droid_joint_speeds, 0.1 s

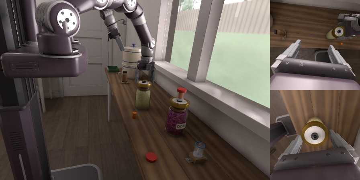R joints -32 55 20 64 1 41 123, 487 75 929, 0 1 -100, 100 -4 0, 94. L joints 25 5 14 136 82 16 66, 386 275 1101, 46 -8 -89, -17 -98 0, 94. Torso joints 809. Base. Camera 123 -784 1219, 31 88 -35, 95 -31 7

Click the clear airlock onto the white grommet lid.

[0.19, -0.66, 0.25, 0.61, 0.09, -0.27, 0.03, 0.00, -0.01, 0.00, 0.00, 0.00, 0.00, -0.01, 0.01, 0.00, 0.000, 0.000, 0.000, 0.00]
